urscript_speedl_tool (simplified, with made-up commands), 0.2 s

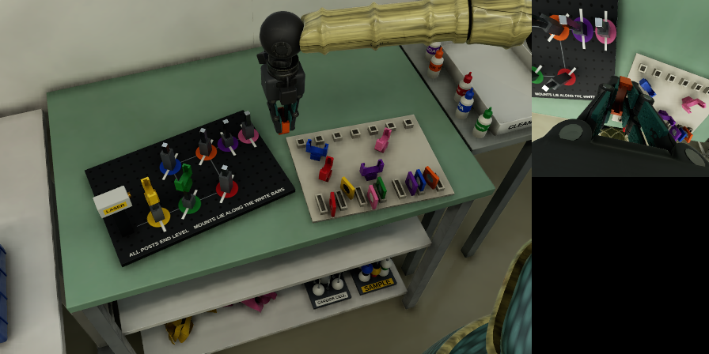R 27 889 795, 1 100 -1, 97 -1 25, 16. Camera 1849, -1 81 58, 100 1 0

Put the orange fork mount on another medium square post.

speedl(in_tool([0.077, -0.230, 0.000, 0.02, 0.02, 0.76]), a=5)
rq_move(228)
